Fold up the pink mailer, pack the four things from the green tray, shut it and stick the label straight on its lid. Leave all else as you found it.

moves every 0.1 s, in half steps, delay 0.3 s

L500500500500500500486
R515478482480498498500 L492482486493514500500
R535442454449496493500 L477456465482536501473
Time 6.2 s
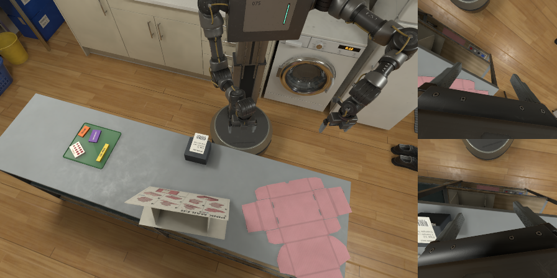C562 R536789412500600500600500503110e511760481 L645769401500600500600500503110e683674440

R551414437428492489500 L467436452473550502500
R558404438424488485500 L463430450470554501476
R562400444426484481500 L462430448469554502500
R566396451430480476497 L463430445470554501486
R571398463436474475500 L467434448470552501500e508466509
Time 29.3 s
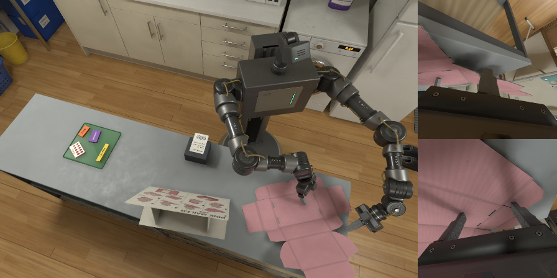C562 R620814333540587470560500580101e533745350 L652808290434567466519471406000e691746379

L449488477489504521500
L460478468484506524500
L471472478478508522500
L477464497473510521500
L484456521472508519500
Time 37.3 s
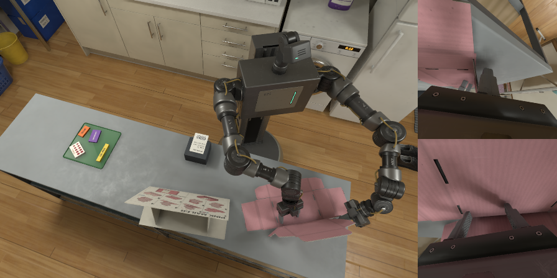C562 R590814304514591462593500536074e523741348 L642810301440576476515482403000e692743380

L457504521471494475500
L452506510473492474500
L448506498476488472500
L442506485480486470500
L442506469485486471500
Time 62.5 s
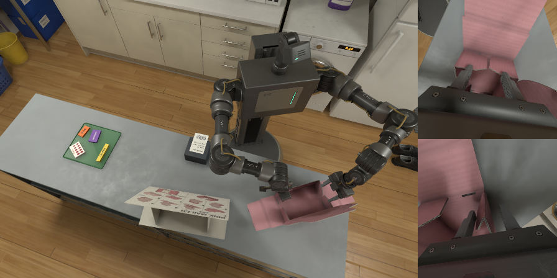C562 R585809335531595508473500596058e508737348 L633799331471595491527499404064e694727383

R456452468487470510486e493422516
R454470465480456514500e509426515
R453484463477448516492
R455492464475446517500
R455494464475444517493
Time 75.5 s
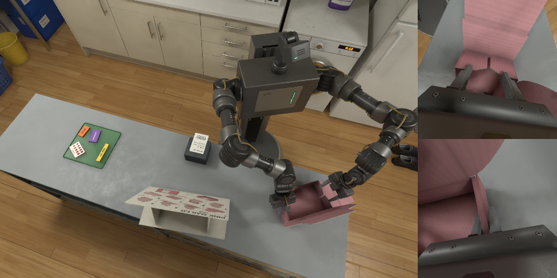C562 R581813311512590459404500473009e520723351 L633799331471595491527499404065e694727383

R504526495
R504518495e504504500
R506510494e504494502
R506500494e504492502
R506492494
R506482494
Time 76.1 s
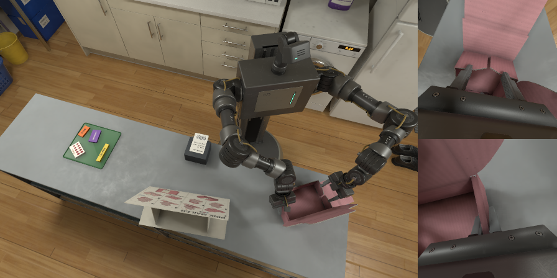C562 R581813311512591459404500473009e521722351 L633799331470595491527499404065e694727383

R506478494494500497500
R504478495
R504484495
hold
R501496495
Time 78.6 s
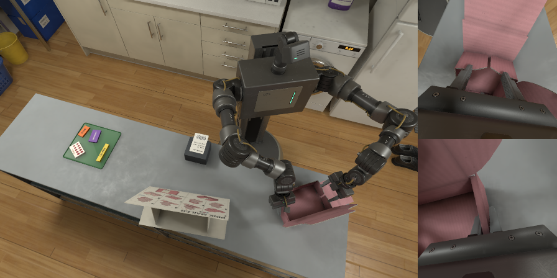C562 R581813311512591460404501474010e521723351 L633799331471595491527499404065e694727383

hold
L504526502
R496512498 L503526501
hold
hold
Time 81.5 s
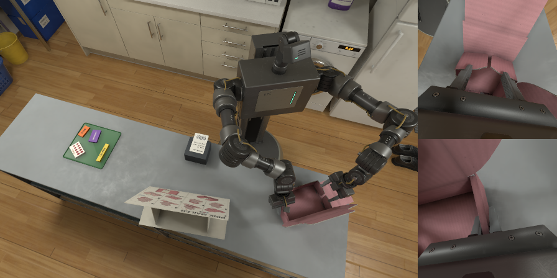C562 R581813311511591460403501474010e520723351 L633799331470595491527499404065e694727383

hold
hold
R489552493
R490552492
R493552492
R494552494
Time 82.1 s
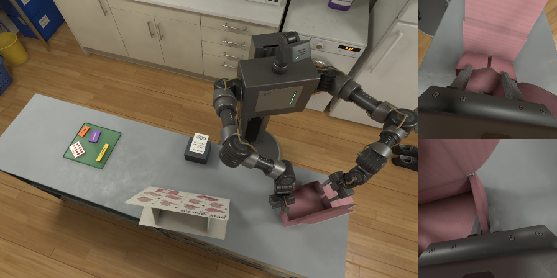C562 R580814311511592461403501474010e520723350 L634799331470595491527499404065e694727383

R496552493
R497552495
R500552496
R501552495
R502552496
R504552495
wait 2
L502506492500500500500
hold
L502506492500500500500
hold
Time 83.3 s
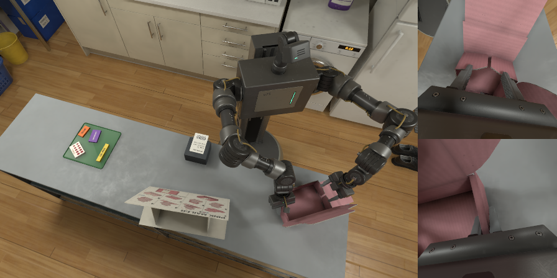C562 R581814311511592462403501474010e520723350 L633799331471595491527499404065e694727383

hold
L502516496502500499503
R501552495 L502524499501500497505
R499552494 L502526499
L502524499
R496552493 L502524499503500498500
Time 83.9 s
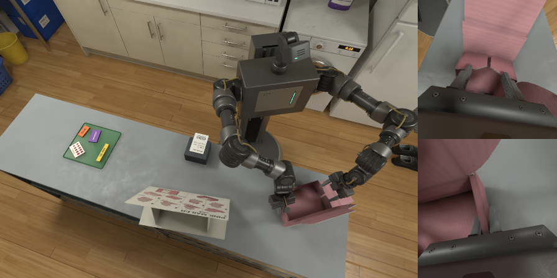C562 R581814311511592462404501474010e520723351 L634799331471595491527499404066e694727383

R493552492 L500524500
hold
hold
R493540492
R494530494 L499524498
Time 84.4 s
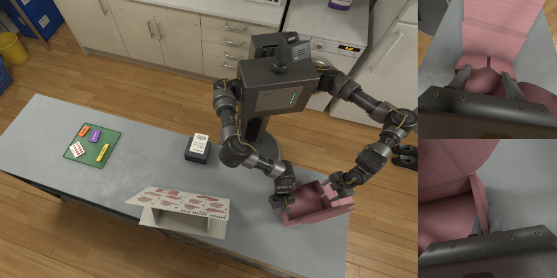C562 R581814311511592462404501473010e520723350 L634799331471595491528499404069e694727383

R496518493
R497508495485500498509
R498500497
R500494496
R501496497
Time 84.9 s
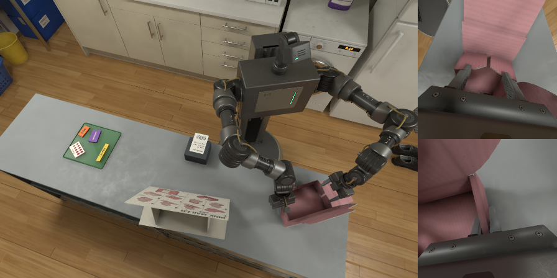C562 R581813311512591461404501474010e520723350 L634799331471595491527500404069e694727383

L500524500
hold
hold
R501504497 L503524501
hold
hold
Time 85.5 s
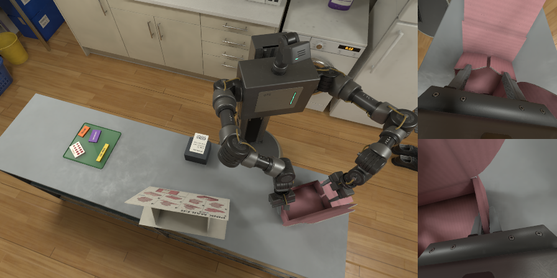C562 R581812311512589456404500474010e519722351 L633799331471595492527500404069e694727383

hold
hold
R501506495
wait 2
R499506494500500500504
hold
R496512493
R496520493
R495526491
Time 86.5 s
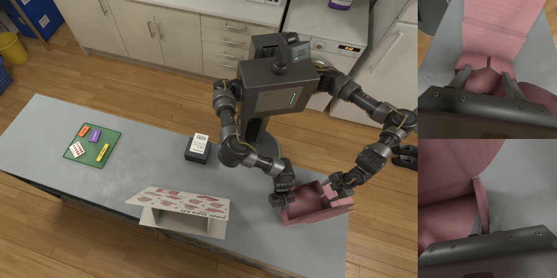C562 R580812311512589457404500473009e519722351 L633799331471595491527500404069e694727383

R493534492
R490540492 L500524500
R490548492
R490554492 L499524498
R489558490
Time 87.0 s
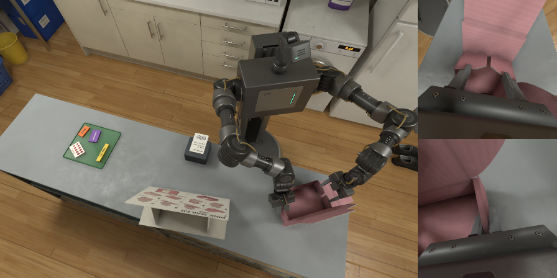C562 R581812311512589456404500473009e519722351 L634799331471595491528499404070e694727383

R489556490
hold
hold
R491538489495500499509
R494524490
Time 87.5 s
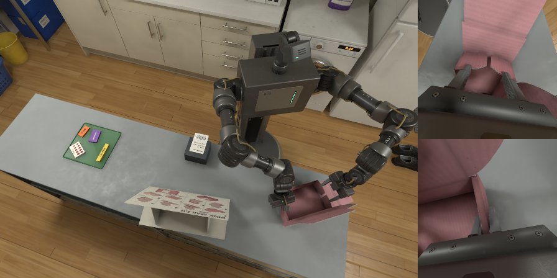C562 R580813311512590459404500473009e519723350 L634799332471595491528499404069e694727383

R497510490
R499498491 L499524498501500497503
R499496491
L497522499501500497505
R500502493 L498522501
hold
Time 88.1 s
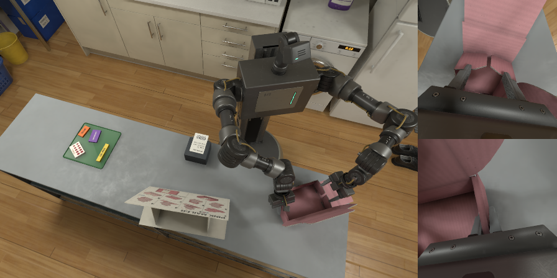C562 R580813311512590459404500473010e519723351 L634799332471595491528500404069e694727383

hold
R500502496497502499515
hold
R500502496
hold
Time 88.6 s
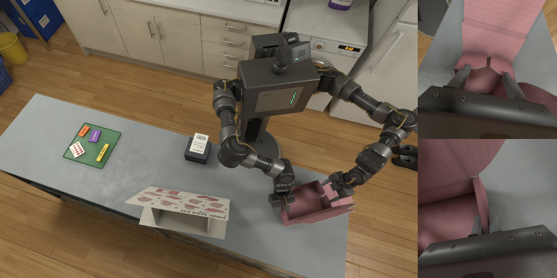C562 R580812311512590458404500473009e518722351 L634799331472596491528500404072e694727383

hold
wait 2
R500502493492500507503 L499522503502500499503
R500498488487500513504 L498522501502500499505
R501498486484500516500
R501498486486500515500e545488508
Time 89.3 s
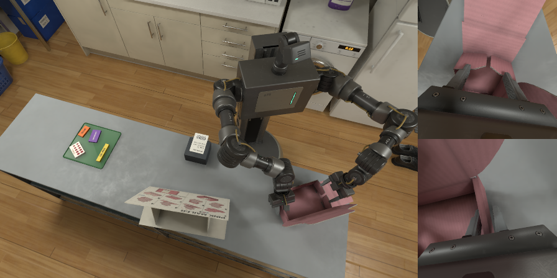C562 R580812311512589457404500473025e518722351 L634799331472595491528500404073e694727383

R502502487490500511500
R500504493
hold
hold
hold
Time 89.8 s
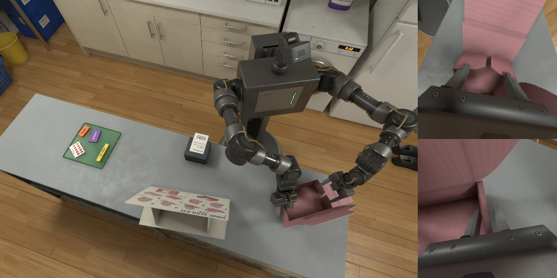C562 R580810309503585448405487473029e527720352 L634799331471595492528500404076e694727383

R501506497500500500497
R500506496
R498506497
R497506495498502501497
hold
R498506497500500500497 L498524501
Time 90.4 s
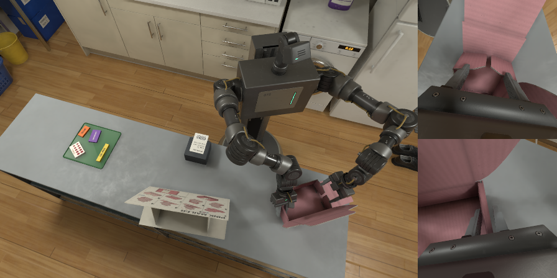C562 R580810309503585448405486473026e527720352 L634799331471595492528500404076e694727383

hold
R500506496499500498497
hold
R497506495498500501497
R497506495498500501500
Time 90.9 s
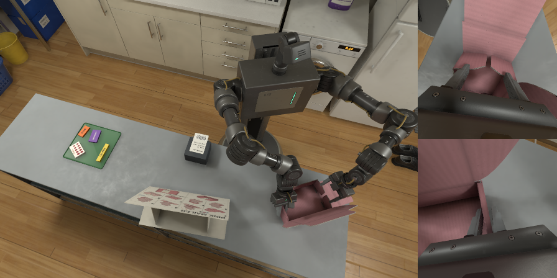C562 R580810309502585448405486474018e527720352 L634799331471595492528500404076e694727383

R497506495498500501497
hold
R497506495498500501497
hold
hold
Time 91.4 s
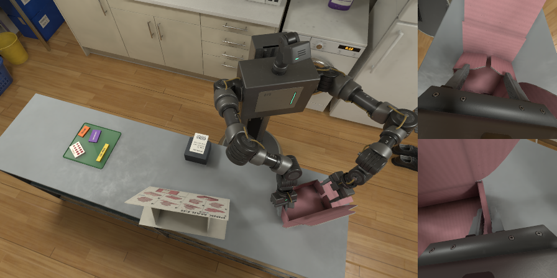C562 R580810309503585448404487473016e527720352 L634799331471595492528500404076e694727383

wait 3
R497512495
R497520495
R497526495
R497532495
R497538495 L498524501
R497544495
R497548495497500502507
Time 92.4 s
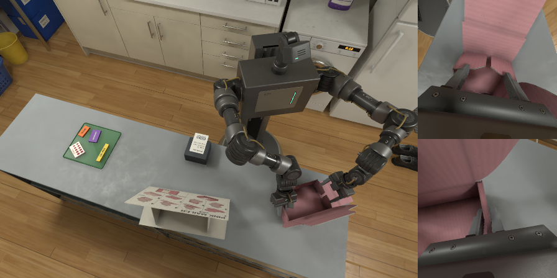C562 R580811309503585448404487474016e527720352 L634799331471595491528500404077e694727383

R496550493
R498550492
hold
hold
hold
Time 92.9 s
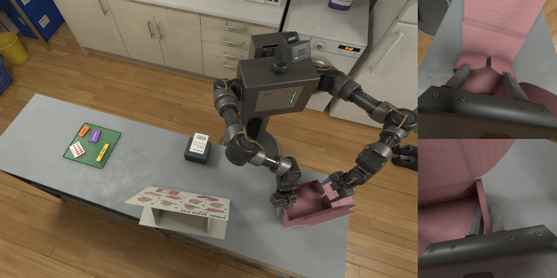C562 R580812309503587451404488473017e526722352 L634799332471595491528500404076e694727383

hold
R498544489
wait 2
R500540493492498495490 L500496500501502497500
R503536494498498489500 L504472502500508496491
R501532495502498485500 L516460500496524489500e493442511
R504526495504496484493 L535466505492540482480e490430515
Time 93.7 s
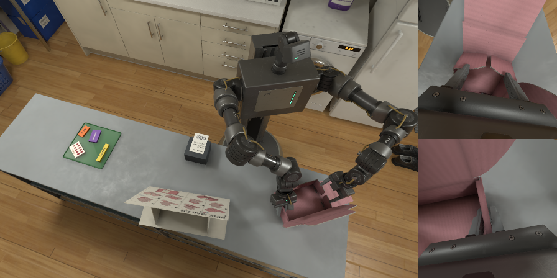C562 R580813310503588452404488473016e527722352 L634799332471595491528500404076e694727383

R501526495499496491495 L546480507490550476500
R500526493495498499495 L551492507490552476489
R500526493494498501495 L551498507490554476500e495454515
R500526493496498500495 L551498507490554476490e497452518
L546498507489552474500e500462519
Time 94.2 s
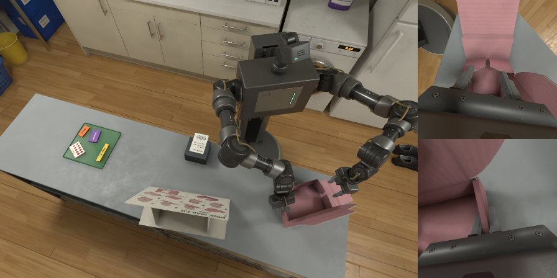C562 R581813310513590458404501472009e519723351 L640791334481598493502493400058e693715386

L547502505489552474490e506476518
L550512505489554474500e513486518
L550522505490554476490e519494517
L550532505490554476500e524502516
L549536504490554476491e525506515
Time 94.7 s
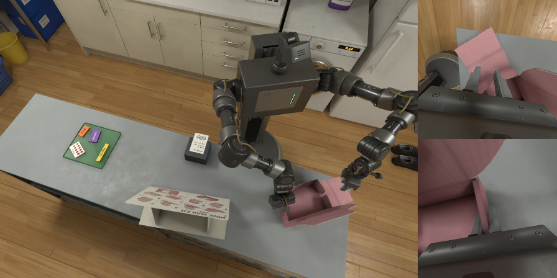C562 R581813310512590458404500472009e519723351 L653790337499599487454488412027e693706390

L547538505490552476500
L545540506488552477494
L540550504489546478500e538542513
L533558501492538482500e536554506
L521564497496524489500
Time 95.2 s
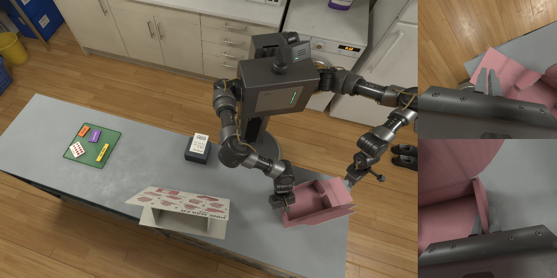C562 R581813310512590458404500472009e519723350 L665797340512596475416496446006e699706394

L509560495
L501540497
L498518497
hold
hold
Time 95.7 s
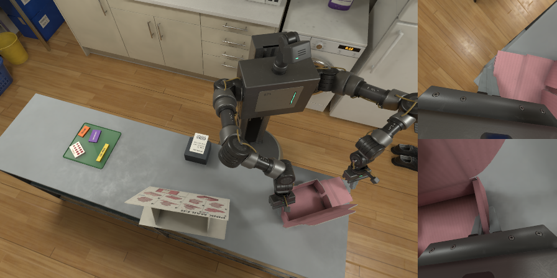C562 R581813310512590458404500472009e519723350 L673811341515593465404505472000e705717395

hold
hold
L500504493
L499504491
L500506493
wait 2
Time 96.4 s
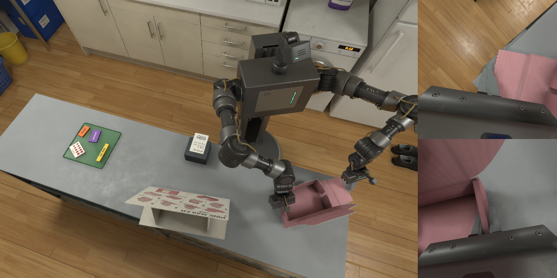C562 R581813310512590458404500472009e519723350 L672813341515592465404505471000e705719395

L500504496
L498514497
L496524498
L496520498
hold
L494508494
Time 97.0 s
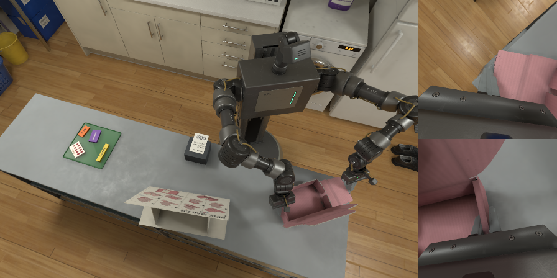C562 R581813310512590458404500472009e519723350 L672813341515593465404505471000e705720394

L489508493
L483508491
L481508491
R499526494 L485508490
L488506491
